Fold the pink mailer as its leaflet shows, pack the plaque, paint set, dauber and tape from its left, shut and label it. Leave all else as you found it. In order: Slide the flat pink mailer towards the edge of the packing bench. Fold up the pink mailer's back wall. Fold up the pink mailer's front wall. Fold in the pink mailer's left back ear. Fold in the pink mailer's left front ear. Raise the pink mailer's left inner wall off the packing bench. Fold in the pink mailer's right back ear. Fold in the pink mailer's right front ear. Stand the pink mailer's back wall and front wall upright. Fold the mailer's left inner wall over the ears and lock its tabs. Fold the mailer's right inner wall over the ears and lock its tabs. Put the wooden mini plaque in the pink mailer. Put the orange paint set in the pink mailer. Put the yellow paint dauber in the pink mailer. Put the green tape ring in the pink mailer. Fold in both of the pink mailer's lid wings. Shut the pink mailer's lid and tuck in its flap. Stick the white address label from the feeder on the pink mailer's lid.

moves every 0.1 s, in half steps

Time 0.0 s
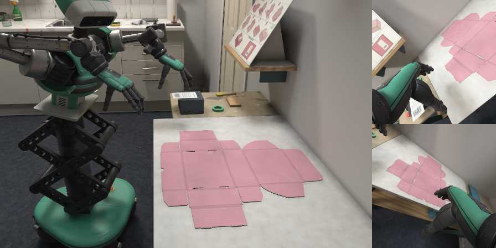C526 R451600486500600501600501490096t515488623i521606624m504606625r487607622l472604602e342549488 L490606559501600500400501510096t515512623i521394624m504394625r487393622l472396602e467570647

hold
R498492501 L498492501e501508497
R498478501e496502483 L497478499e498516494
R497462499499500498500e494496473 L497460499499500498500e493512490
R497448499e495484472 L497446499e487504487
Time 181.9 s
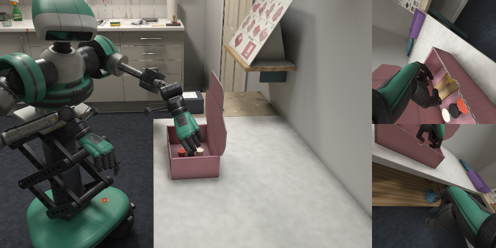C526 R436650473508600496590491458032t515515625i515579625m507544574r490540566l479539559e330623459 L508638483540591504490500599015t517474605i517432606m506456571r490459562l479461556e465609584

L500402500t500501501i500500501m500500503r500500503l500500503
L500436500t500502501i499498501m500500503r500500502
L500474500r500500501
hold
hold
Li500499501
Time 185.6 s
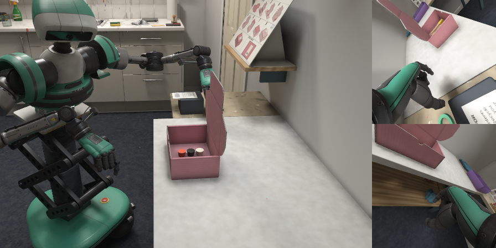C526 R436650473508600496590491458032t515515625i515579625m507544574r490540566l479539559e330623459 L529630585516599502489500599053t515499624i515406625m506456575r490460566l479461559e461608660

L554528591501500504500
L550530592499500503500
L545530588e496494508
L526520557
L510506522
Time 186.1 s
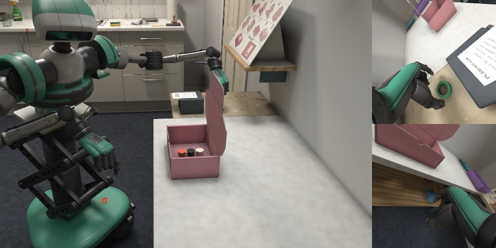C526 R436650473508600496590491458032t515515625i515579625m507544574r490540566l479539559e330623459 L540637606514599501489501599053t515499624i515406625m506456575r490460566l479461559e460607662

hold
hold
hold
hold
L499514503
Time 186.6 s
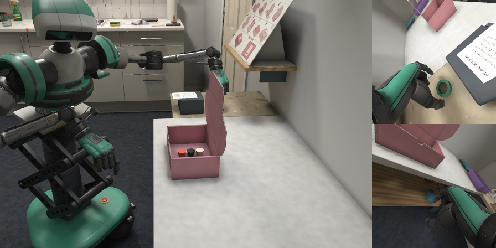C526 R436650473508600496590491458032t515515625i515579625m507544574r490540566l479539559e330623459 L541637606514599501489500599053t515499624i515406625m506456575r490460566l479461559e460607662

L499528503
L499536503
L499536503
L499536503
L499534503
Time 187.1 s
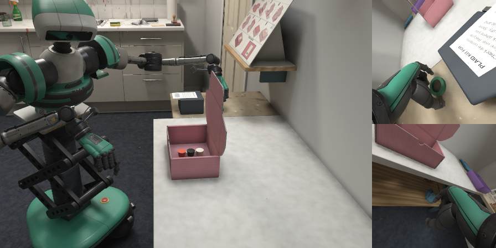C526 R436650473508600496590491458032t515515625i515579625m507544574r490540566l479539559e330623459 L541646607514599502489500599053t515499624i515406625m506456575r490460566l479461559e459609662

L499522503
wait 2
Li500501500
Lt500497500i500504500
Lt500494500i500506500
Li500507500
Lt500494500i500507500
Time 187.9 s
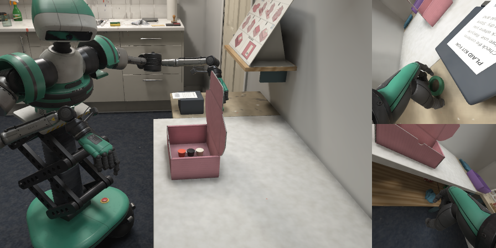C526 R436650473508600496590491458032t515515625i515579625m507544574r490540566l479539559e330623459 L541648607514599501489500599049t515496624i515409625m506456575r490460566l479461559e459610663

Lt500494500i500507500
Lt500494500i500507500
Lt500494500i500507500
Li500507501
Lt501495501i501506501
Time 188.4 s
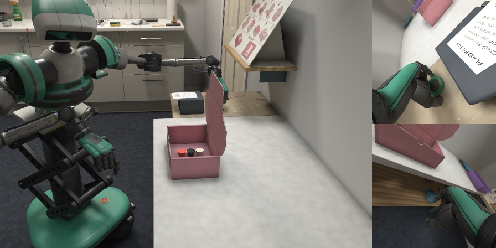C526 R436650473508600496590491458032t515515625i515579625m507544574r490540566l479539559e330623459 L541648607514599501489500599040t515491624i514416625m506456575r490460566l479461559e459610663

Lt501495500i501506500
Li501505500
Lt500497500i500505500
Lt500496500i500505500
Lt500498500i500503500
Lt501491499i502509499m500500498r500500499l500500499
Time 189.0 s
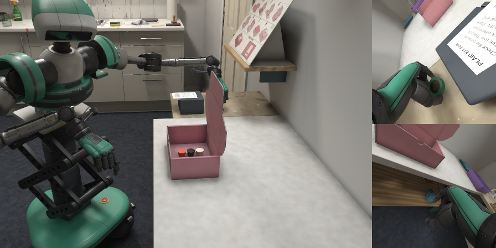C526 R436650473508600496590491458032t515515625i515579625m507544574r490540566l479539559e330623459 L541648607514599501489501599034t515487624i514420625m506456575r490460566l479461559e459610663

Lt501485498i502515498m500500497r500500497l501500497
Lt501483498i502518498m500500497
L498498501t501482497i502519497m500500497r500500497
L498488501m500500497r500500497l501500498
L501472502i502519497m500500497l500500498
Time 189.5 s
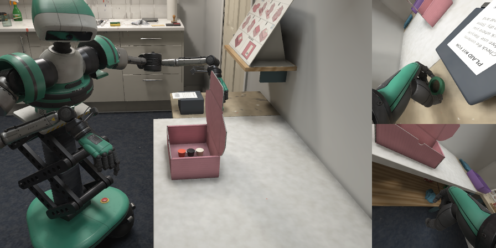C526 R436650473508600496590491458032t515515625i515579625m507544574r490540566l479539559e330623459 L540647607514599501489500599031t515485624i515421625m506456570r490460562l479461556e459610663

L500458500m500500497r500500497l500500498
L500452500m500500497r500500497l500500498
L500456500
L500472500m500500497r500499498l500499498
hold
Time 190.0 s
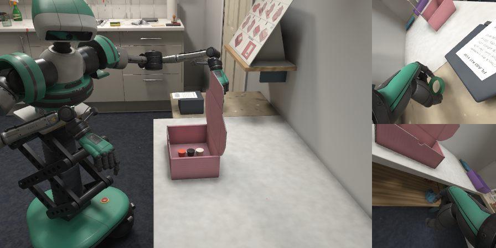C526 R436650473508600496590491458032t515515625i515579625m507544574r490540566l479539559e330623459 L541637607514599501489500599031t515485624i515422625m506456566r491460558l479460553e460607662

L500498500
Lm500499498r499499499l500499499
L496498493
L479492459
L461484420r500499499l500499499
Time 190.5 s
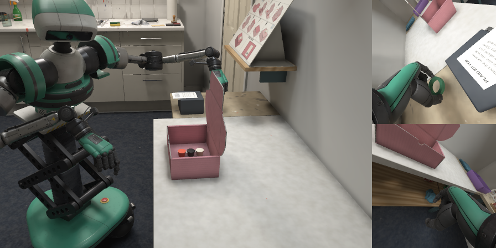C526 R436650473508600496590491458032t515515625i515579625m507544574r490540566l479539559e330623459 L538636602514599502489500599032t515485624i515422625m506455563r490459557l478459552e460608662

L446480399e504500495
L440480398
L434480402
L431482405
L430480407
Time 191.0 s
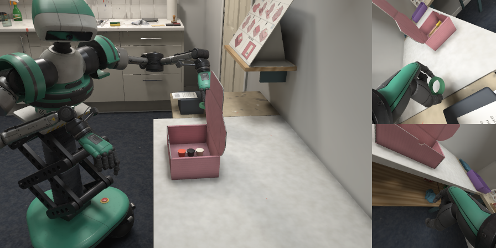C526 R436650473508600496590491458032t515515625i515579625m507544574r490540566l479539559e330623459 L522631576514599502489500599032t515485624i515422625m506455563r490458556l478458551e462609659

L428480408
L427478410
L428478408
L435478404e527506443
L446480399e531504428
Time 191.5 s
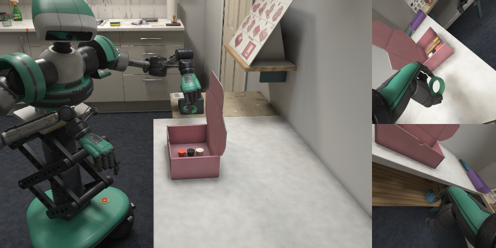C526 R436650473508600496590491458032t515515625i515579625m507544574r490540566l479539559e330623459 L504626553514599502489500599032t515485624i515422625m506455563r490458556l478458551e467611648

L463482392e532502411
L477486388
L494488384
L505494383
L515498383
